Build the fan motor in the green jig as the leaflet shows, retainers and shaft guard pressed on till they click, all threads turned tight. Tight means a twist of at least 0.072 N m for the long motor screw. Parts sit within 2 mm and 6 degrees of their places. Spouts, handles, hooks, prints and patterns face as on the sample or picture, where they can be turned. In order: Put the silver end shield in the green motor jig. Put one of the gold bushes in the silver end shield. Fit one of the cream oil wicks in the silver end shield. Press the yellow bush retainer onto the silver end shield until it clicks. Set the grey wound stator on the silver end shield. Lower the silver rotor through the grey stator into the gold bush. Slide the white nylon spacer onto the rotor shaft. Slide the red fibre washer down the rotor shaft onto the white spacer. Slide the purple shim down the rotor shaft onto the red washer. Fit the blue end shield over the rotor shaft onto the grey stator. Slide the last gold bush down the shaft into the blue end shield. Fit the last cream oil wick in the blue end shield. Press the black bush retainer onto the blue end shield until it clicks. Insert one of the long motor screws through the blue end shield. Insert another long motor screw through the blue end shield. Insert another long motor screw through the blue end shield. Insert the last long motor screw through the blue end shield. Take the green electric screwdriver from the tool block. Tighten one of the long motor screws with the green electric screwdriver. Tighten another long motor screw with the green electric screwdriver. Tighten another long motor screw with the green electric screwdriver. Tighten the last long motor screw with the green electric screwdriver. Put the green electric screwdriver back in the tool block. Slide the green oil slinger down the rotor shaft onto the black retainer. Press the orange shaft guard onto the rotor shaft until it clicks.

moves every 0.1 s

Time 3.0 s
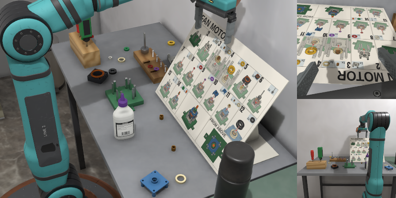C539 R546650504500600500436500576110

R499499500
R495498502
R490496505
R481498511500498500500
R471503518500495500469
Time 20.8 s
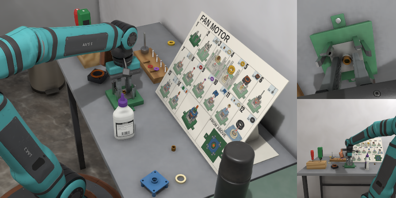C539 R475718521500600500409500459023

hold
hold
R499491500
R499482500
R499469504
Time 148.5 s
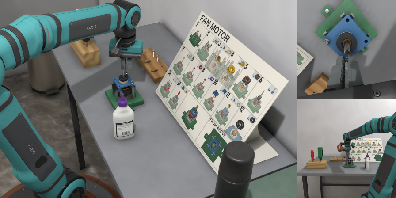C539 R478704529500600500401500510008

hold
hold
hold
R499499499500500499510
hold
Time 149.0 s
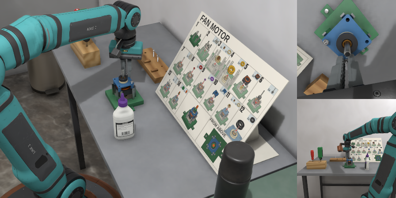C539 R478705529500600500401500510014

hold
R500499500500500500500
hold
hold
R499499499
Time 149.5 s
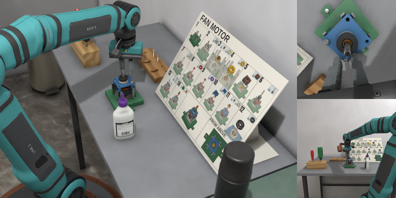C539 R478705529500600500401500510018

hold
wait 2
R500492500
R501485502500501500500
R507479511500504500500
R513478522500508500510
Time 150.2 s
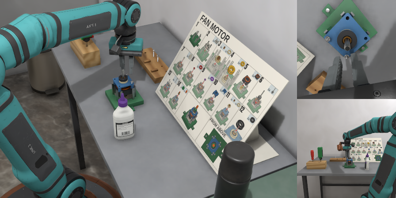C539 R479701530500600500401500512018

R519480532500513500500
R523483538500518500500
R525487542500520500500
R526490544500521500500
R527494544500521500500
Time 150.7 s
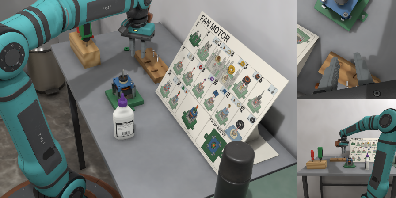C539 R489694546500600500407500537028

R527497544500521500500
R527502544500521500500
R526506543501520499500
R525513542501520499500
R523519538501520499500
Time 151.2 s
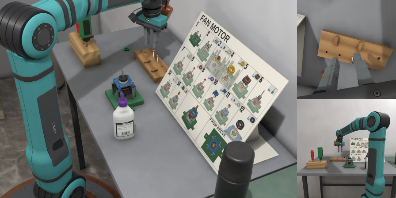C539 R501696566500600500423500564028

R519526530500517500500
R513530521500514500500
R507527511
R502521504
R500511501
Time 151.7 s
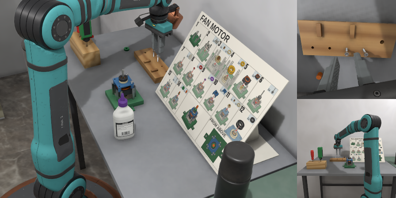C539 R507707575500600499437500577028

hold
R500500499
hold
hold
hold
R499505499500501500500
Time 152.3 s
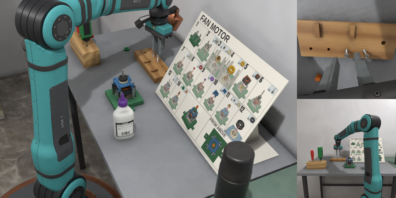C539 R507709575500600500436500577028

R499510499
R500513499
R500511499
R500507499
hold
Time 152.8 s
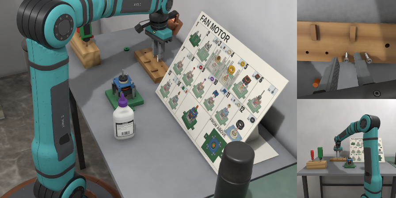C539 R507714575500600500437500578028

hold
R500499499501500500472
hold
hold
hold
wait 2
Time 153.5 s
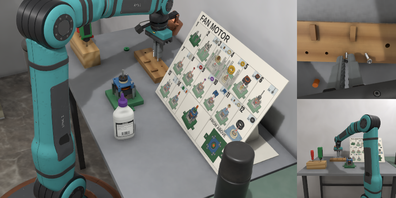C539 R507714575500600500437500578008

R499492499
R499485499
R499479499
R499475498
R493472491500503500500
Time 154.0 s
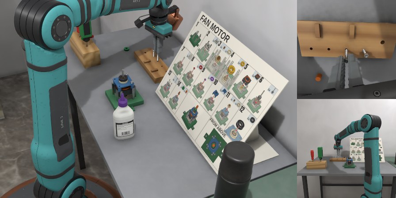C539 R507707575500600500437500578008

R486471481499506500500
R477471470500512500500
R472472462500517500500
R468474457500520500500
R467476455500521500500
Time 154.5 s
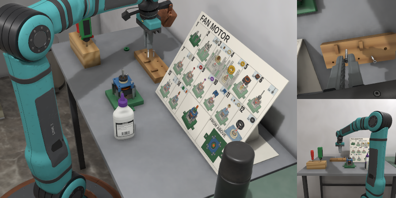C539 R496695561500600501456500590008

R466479454499521500500
R466481453499522500500
R465483453500522500500
R465484453500522500500
R465485453500521500500
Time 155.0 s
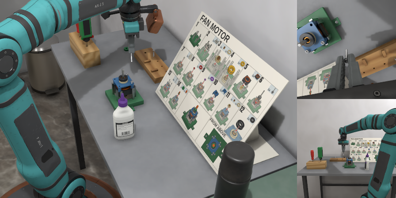C539 R480687540501600500488500599008

R465488453499520501500
R468493457500517501500
R472499463500513500500
R480506475500508500500
R488510485
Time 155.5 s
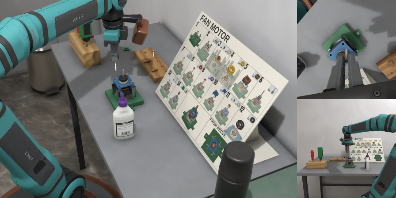C539 R468687525500600501510499600008

R495509494
hold
hold
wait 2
R499501499
R499504499
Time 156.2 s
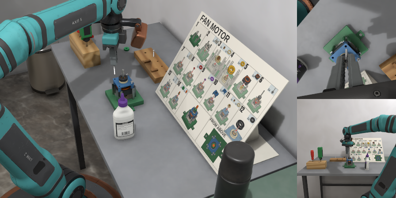C539 R468689524500600500510500600008

R499506498
R499506499
R499506499
R499506499
R499506499
